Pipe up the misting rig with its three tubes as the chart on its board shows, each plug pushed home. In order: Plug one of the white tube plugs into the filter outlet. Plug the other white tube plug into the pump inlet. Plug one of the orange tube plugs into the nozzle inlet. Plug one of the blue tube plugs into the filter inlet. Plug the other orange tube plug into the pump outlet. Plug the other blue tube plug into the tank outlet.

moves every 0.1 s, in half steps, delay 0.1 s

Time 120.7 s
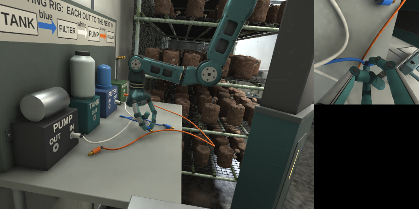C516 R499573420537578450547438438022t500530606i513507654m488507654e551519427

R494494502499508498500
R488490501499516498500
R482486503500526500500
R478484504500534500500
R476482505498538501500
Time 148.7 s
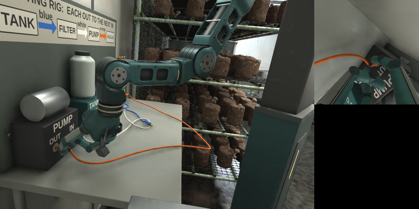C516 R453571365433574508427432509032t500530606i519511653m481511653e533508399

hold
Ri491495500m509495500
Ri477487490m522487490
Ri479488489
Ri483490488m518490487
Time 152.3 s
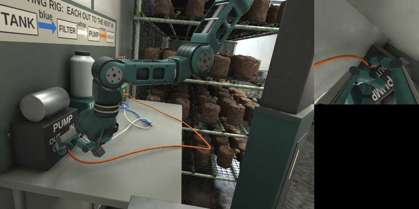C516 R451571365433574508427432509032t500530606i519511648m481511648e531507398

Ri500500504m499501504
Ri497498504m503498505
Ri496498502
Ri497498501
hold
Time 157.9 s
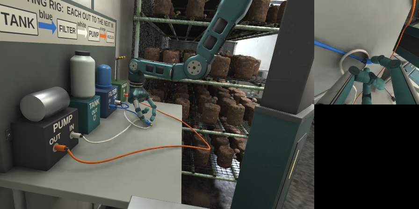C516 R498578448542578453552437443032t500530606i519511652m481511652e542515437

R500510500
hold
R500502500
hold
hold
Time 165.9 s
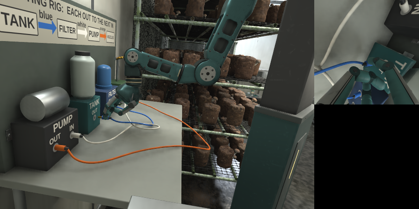C516 R462569424442581497420444521022t500530606i510506654m486508656e547518425

R485500500
R487500500499502498500
R490500501
R490500501
hold
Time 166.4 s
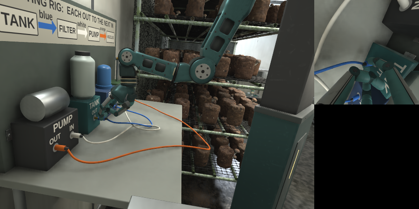C516 R459570423443582499420445523021t500530606i510506654m486508656e543517425

hold
R501500502
R507500502
R511500503
R511500501
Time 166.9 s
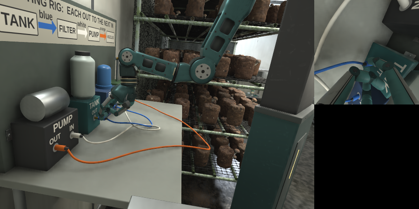C516 R459569424443582499420445523022t500530606i510506654m486508656e544517425

hold
R504500501
hold
hold
R497500497501504502500
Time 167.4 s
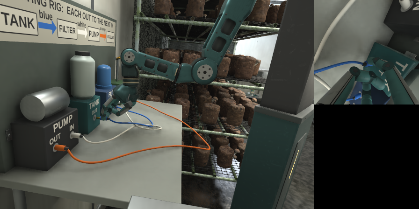C516 R461569424443582499420445523021t500530606i510506654m486508656e545517425

R494500495501506502500
R493500496502506501500
R491500498502506501500
R491502498500506500500
R492500500500506500500
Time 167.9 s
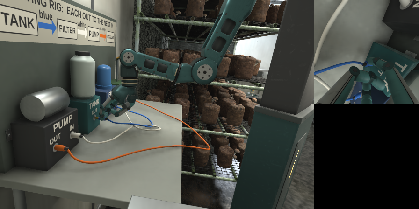C516 R459570423442582502422444526022t500530606i510506654m486508656e545517425

R494500500
R494500500501502502500
R496500501
hold
hold
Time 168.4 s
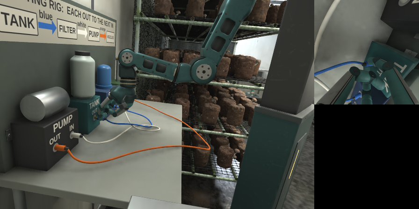C516 R458570423442581504423443528022t500530606i510506654m486508656e544517425

hold
R494500500
R488498501
R484498503
R482498503
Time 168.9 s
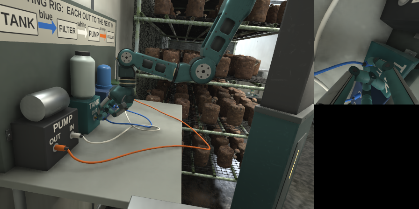C516 R458570423442582504422444528021t500530606i510506654m486508656e543517425

hold
hold
R496500501
R498500501
hold
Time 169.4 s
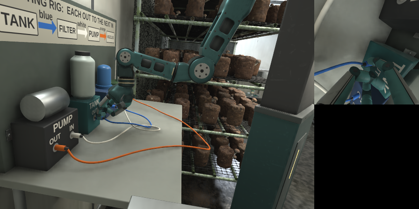C516 R456569424442581504423443528022t500530606i510506654m486508656e542516425

R498502501
hold
hold
Ri500500498m500500499
Ri514508500m496502500
Ri513508498m496502500
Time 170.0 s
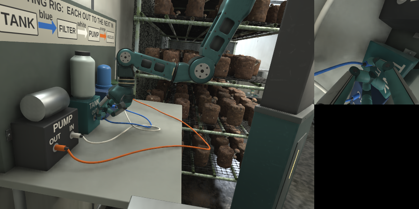C516 R456569424442581504423443528022t500530606i510506654m485508656e542516425

Ri516509499m497502500
Ri503502501m499500500
Ri497498501m500500498
hold
Rm500500497
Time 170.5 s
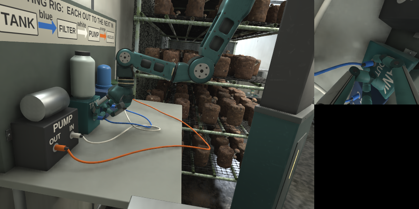C516 R456570424442581504423443528035t500530606i523513653m482510656e542516425

Ri498499499m499501498
hold
hold
hold
R511504501500488500500
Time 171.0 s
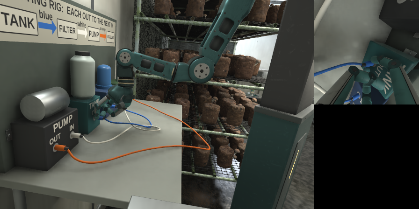C516 R456570424442581504423443528032t500530606i518511652m482511652e542516425

R520508505498478501500
R520510505498478501500
R514506504501486502500
hold
R502502499500498500500
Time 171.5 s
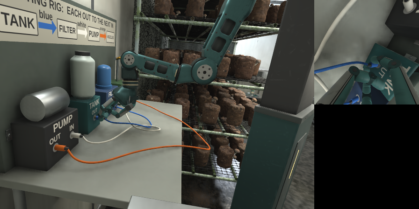C516 R460571424441581495420443517032t500530606i518511652m481511652e545517426

hold
R500500500
Ri491495500m509495500
Ri478487490m522487490
hold
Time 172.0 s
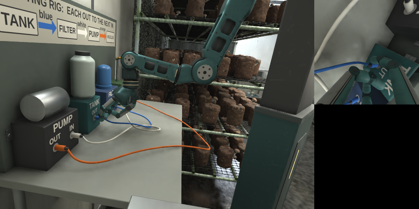C516 R460571424441581495420443517026t500530606i515508653m485508653e545517426

Ri483490489m518489487
Ri475486480m525486480
hold
Rm524486481
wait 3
R491498498
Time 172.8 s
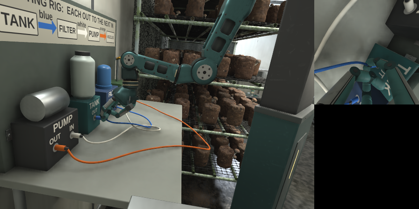C516 R460571424441581495420443517017t500530606i509505650m491505650e545517426

R479496498
R471492500
R463492502
R460494499
R458492498
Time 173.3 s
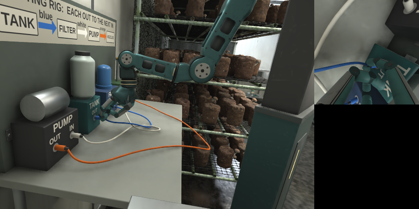C516 R458571424443582495419445517016t500530606i508505649m491505650e542516426

R460490499
R461486503
R462486507
R462488511
R461492509
